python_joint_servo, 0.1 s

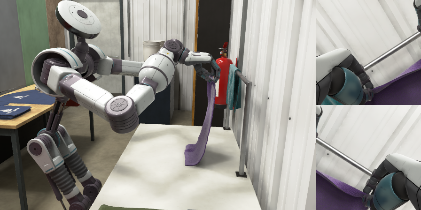R joints 93 34 -53 114 25 -88 56, 804 -75 1261, 49 1 -87, 87 2 49, 0, tips 23 52 151, 29 73 154, 6 70 153. L joints 96 41 -57 116 29 -85 60, 801 122 1259, 48 1 -88, -88 -1 -48, 0, tips 21 -54 151, 28 -72 154, 5 -66 152. Torso joints 489. Base. Camera 739 -1475 1502, -14 96 -26, 99 15 0
right.servo_j([1.617, 0.602, -0.921, 1.994, 0.431, -1.529, 0.974])
right.gripper.move(0.000)
right.move_thumb(0.023, 0.052, 0.151)
right.move_index(0.029, 0.073, 0.154)
right.move_middle(0.006, 0.070, 0.153)
left.servo_j([1.680, 0.723, -1.001, 2.021, 0.498, -1.485, 1.043])
left.gripper.move(0.000)
left.move_thumb(0.021, -0.054, 0.151)
left.move_index(0.028, -0.072, 0.154)
left.move_middle(0.005, -0.066, 0.152)
torso.move(0.489)
base.move(0.000, 0.000, 0.000)

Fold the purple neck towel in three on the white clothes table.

right.servo_j([1.654, 0.580, -0.902, 1.944, 0.433, -1.510, 0.944])
right.move_thumb(0.025, 0.077, 0.140)
right.move_index(0.030, 0.053, 0.146)
right.move_middle(0.007, 0.062, 0.149)
left.servo_j([1.716, 0.697, -0.985, 1.969, 0.498, -1.474, 1.006])
left.move_thumb(0.026, -0.078, 0.140)
left.move_index(0.029, -0.050, 0.145)
left.move_middle(0.006, -0.060, 0.149)
